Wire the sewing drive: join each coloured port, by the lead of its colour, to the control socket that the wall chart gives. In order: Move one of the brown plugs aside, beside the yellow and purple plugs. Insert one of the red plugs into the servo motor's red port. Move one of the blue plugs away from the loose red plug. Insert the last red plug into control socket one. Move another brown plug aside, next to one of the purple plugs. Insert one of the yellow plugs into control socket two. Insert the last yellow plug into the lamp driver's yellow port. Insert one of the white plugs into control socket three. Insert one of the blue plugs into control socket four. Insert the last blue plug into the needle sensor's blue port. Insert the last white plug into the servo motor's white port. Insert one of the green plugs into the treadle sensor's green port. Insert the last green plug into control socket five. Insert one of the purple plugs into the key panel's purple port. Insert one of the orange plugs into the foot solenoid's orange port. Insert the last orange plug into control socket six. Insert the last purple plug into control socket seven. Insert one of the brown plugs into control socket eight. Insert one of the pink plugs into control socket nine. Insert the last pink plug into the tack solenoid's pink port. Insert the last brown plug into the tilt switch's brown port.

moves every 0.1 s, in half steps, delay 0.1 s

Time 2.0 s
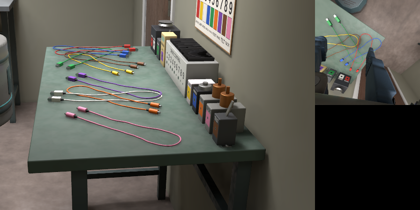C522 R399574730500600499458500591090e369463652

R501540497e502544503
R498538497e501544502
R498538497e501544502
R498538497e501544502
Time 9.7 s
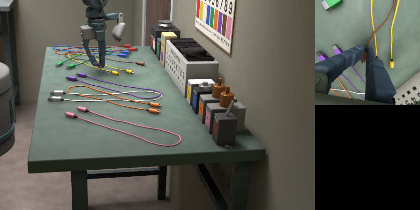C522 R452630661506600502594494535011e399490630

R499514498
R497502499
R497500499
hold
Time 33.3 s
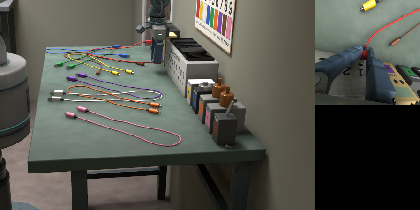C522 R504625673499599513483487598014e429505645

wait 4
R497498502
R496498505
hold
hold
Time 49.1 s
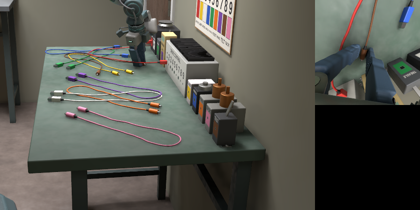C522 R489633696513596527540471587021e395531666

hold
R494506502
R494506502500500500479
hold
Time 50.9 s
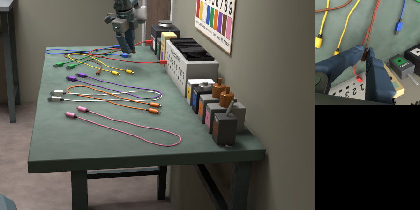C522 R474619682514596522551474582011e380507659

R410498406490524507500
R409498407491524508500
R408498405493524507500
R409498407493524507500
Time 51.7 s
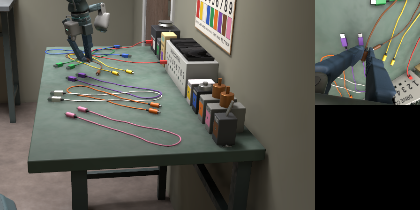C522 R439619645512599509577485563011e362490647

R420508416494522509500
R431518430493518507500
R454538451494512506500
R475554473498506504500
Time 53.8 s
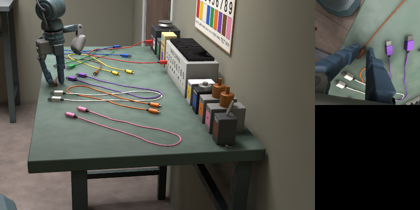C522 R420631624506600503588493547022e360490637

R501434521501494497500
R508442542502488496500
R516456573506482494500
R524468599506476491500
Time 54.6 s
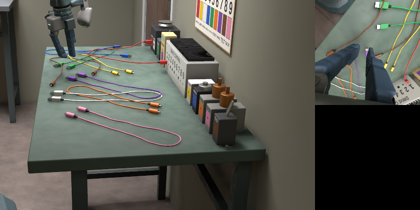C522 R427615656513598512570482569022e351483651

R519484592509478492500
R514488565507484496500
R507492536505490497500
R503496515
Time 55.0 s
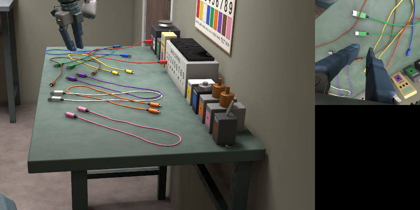C522 R431613671515597518561477576022e352484656

hold
hold
B501499500
B506495500
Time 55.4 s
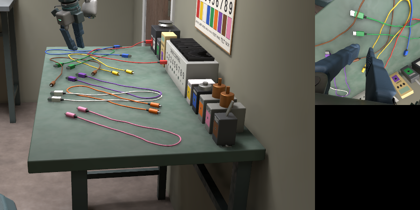C522 R431613671515597519560476576022e352484656

R497498499 B516487500
B527478500
B537470499
B544465499
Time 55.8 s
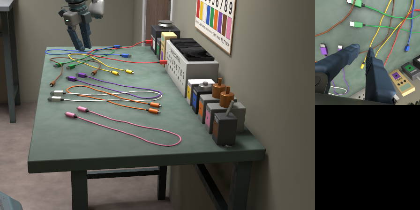C522 R440613669516597519560476576022e360484654

B548462499
B548461500
B544464499
B538469499
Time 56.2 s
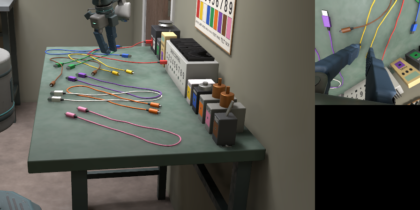C522 R468613662515597519560476576022e389484647

B529477499
B518486500
hold
hold
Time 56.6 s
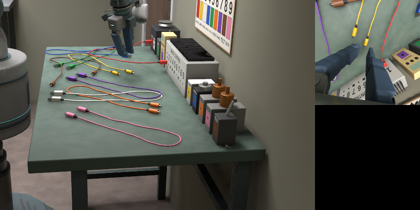C522 R479613659515597519561476576022e399483644

hold
hold
hold
hold
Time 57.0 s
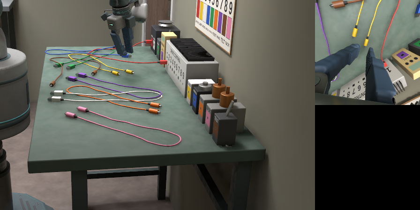C522 R478613659515597519561476576022e399484644

hold
R499510506
R500526512
R501548521
R503562527
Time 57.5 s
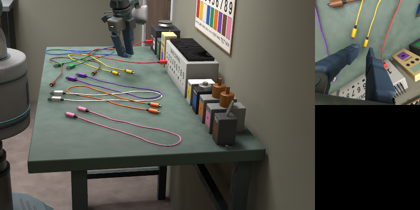C522 R479617661515597519561476576022e403486645

R502566525
R502560518500502500500
R499546510
R498532504
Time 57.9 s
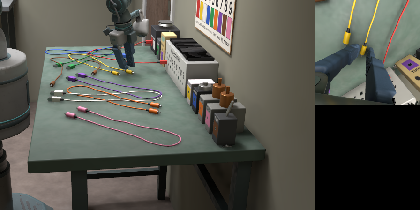C522 R479630665515597519561476575022e412492648

R496518500
R497508499
R497504499
hold
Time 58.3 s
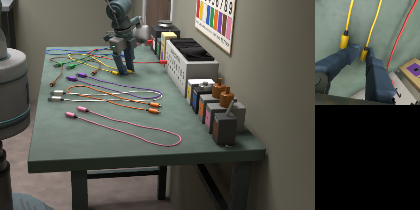C522 R479634665515597519561476575021e414493648

R498504501500500500479
hold
hold
hold
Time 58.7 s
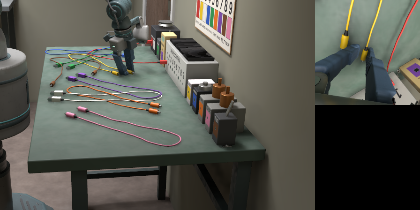C522 R479634665515597518561477575018e414494648

hold
hold
hold
hold
R498488501
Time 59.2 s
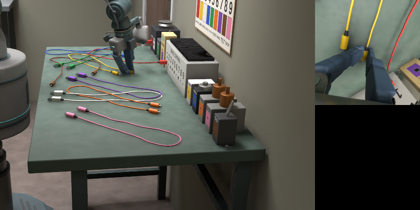C522 R479634665515597519561476575011e414494648

R498472501
R498448501500496500500
R502430499500492500500
R515434497497478502500
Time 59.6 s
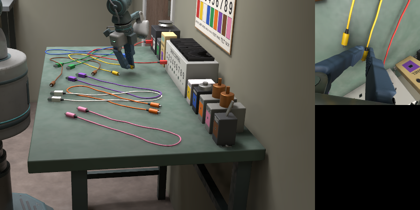C522 R480625665515597519559476577011e408489647

R529448498493462504500
R543468496490446507500
R551480493487434506500
R554486491485428503500
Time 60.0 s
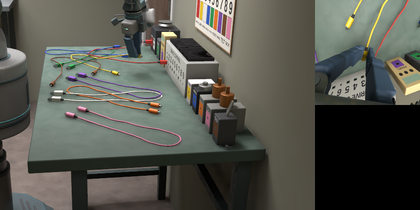C522 R488617664504599516528484595011e412492648

R555490493487430501500
R554504496488444500500
R552522500492458498500
R544536505494476499500
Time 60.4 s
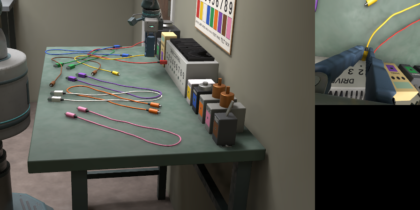C522 R500619663498600508487492599011e422501650

R535540506
R520530506499498498500
R509516503501500497500
hold
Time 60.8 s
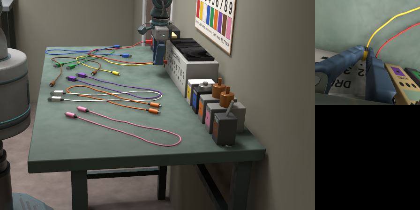C522 R506626664498600507482493598011e428507651

hold
hold
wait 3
R504498502
R509500503499498498500
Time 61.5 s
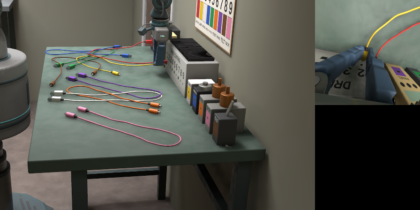C522 R506626664499600507483493598011e428508651

R512500504
R512498504
R512496504
R512496504
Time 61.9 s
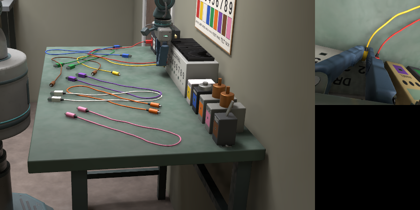C522 R509626665499600506482493598011e430510652

R512496504
R515494505
R518494505
R520494506
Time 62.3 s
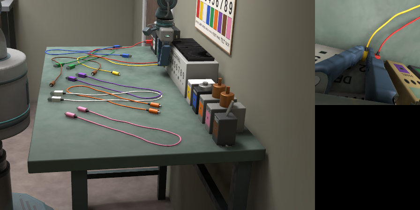C522 R510626665498600506482493598011e431512652

R518494505
R512494504
R504496502
R496498500
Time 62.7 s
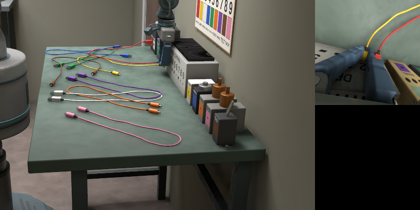C522 R511626665498600506482494598011e431512652

R494498502
hold
R494496502
hold
R494496502500500500511
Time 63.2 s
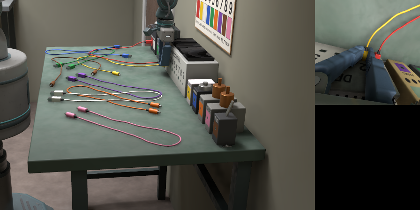C522 R511626665499600506482494598011e430511652

hold
hold
hold
hold
R494486499
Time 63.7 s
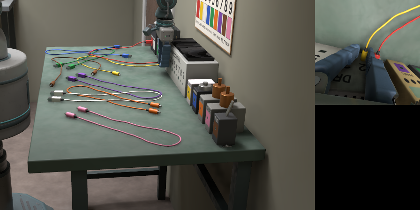C522 R510626665499600506482494598022e430510652

R490474499
R483458499
R477452498
R460454493500506500500
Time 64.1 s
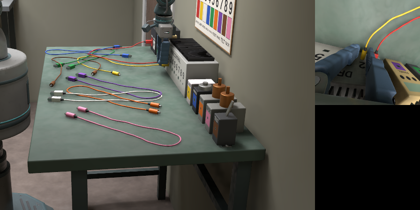C522 R508620665499600506482494598022e426505651

R436464489503514501500
R414474484507532500500
R402482480510548501500
R394490476514562500500
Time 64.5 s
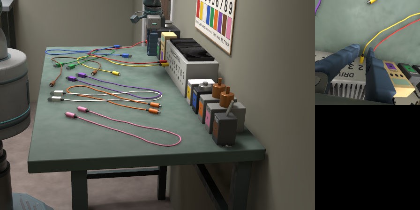C522 R494614662501600510498490600022e413493648

R392494477516568499500
R395494477515570497500
R406494480511564495500
R428496485508548497500
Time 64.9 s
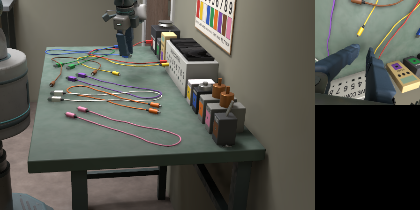C522 R473613657510598518544479587022e396482643

R451498491504530500500
R478498495502514499500
R492498498500504500500
hold
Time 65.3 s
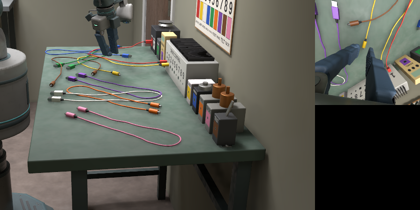C522 R464613655516597519560475576022e390479642

hold
R498510504
R500524507
R503548512
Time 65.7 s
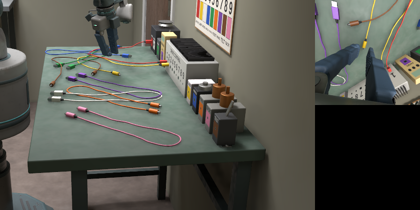C522 R464614656515597519560476576022e393480643

R504564517
R504568517
R501560513
R499546506
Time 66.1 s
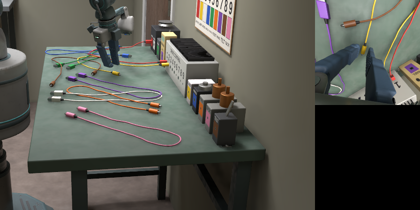C522 R466628659515597519560476576022e404486644

R497532499
R497516499
R497508499
hold
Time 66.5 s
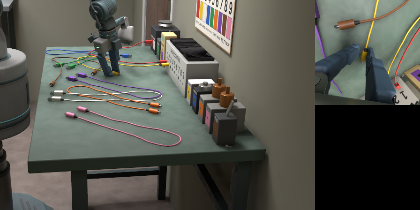C522 R466634659515597519560476576021e408489645

hold
R498502501500500500480
hold
hold
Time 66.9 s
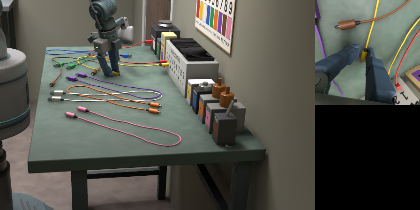C522 R466634659515597518560477576021e408489645

hold
hold
hold
hold
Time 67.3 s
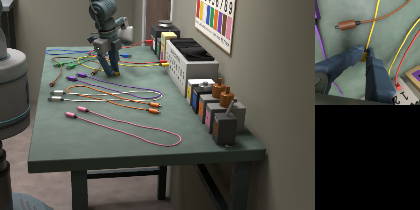C522 R465634659515597519560476576011e408489645

hold
R499488503
R500472500
R501446497
R504432488500496500500
R519436466498488501500
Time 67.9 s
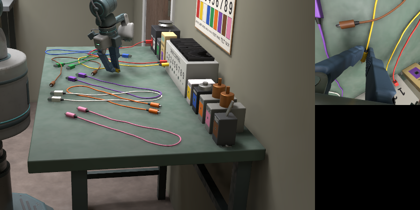C522 R466627658515597519560476576011e401484644

R536454441497480502500
R553472416495472503500
R562486398493466504500
R567492390492464503500
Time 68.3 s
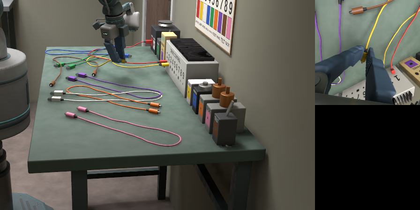C522 R475618645510598519547479586011e404487636

R569494389492464503500
R567492390491464501500
R567492390491462501500
R567492390490462499500
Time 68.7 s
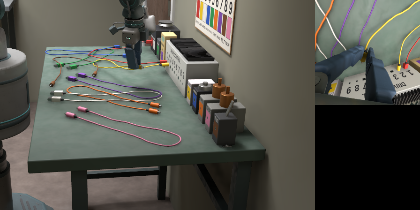C522 R490617621503599516523484596011e415496626

R569492389490464499500
R568492392492464498500
R569496396492466498500
R564510415492472498500
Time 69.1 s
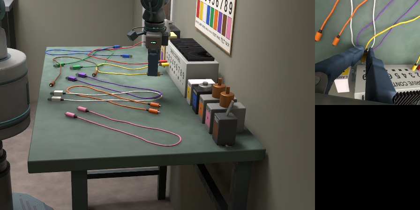C522 R504616598499599511496489599011e426509616

R559524440493478497500
R548536471496486498500
R536540493
R523532506
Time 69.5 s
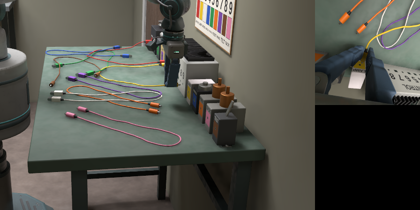C522 R516622587498600508482492598011e435524612

R512516507
hold
hold
hold
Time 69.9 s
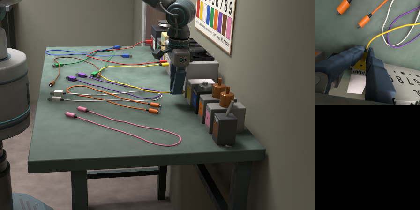C522 R519626587499600507482493598011e436526612

hold
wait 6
R501498502
R507500503498498501500
R511498502
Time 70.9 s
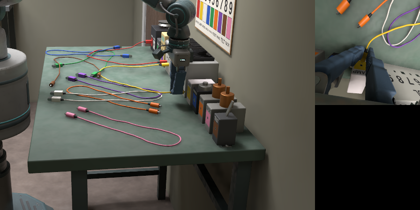C522 R520626588498600507482493598011e437527613

R514496503
R511496502
R510498505
R513496506
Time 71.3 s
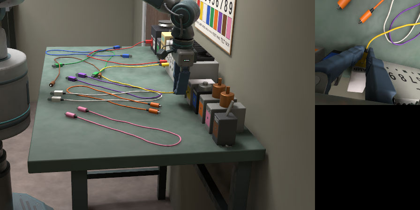C522 R522626588498600507482493598011e438530613

R515496505
R517496504
R518496505
hold
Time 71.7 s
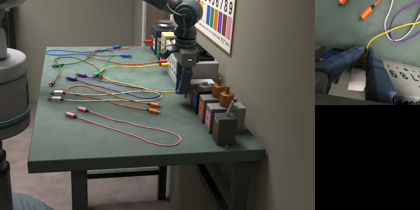C522 R524626588497600507482493598011e440533613

hold
R506498501
R497498499
R496498500
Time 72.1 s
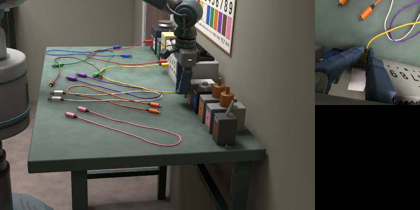C522 R524626588497600506482493598011e440533613

R496498500
hold
hold
R497498502499500498513
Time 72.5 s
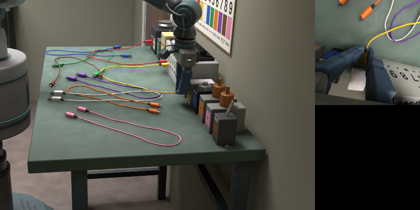C522 R524626588498600506482493598011e439531613

hold
hold
hold
R496492500
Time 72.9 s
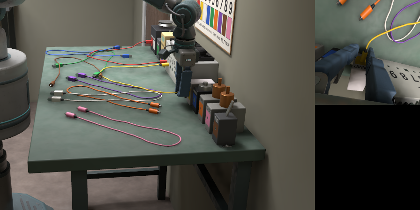C522 R523627588499600506482494598024e439531613

R496482500
R490468499
R483452499
R467448497500504500500
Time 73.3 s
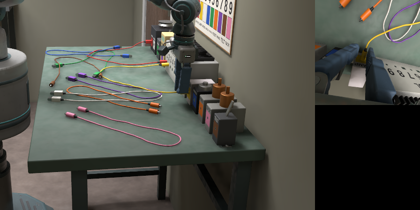C522 R522621588499600506482494598024e436526613

R448454493500512500500
R434466493501528502500
R427478495503546501500
R428488496502560499500
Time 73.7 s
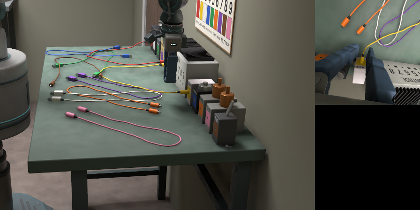C522 R510614587500600507501493600024e427513613

R430494498500570500500
R431494500501574502500
R431496500503574501500
R430496498502574499500
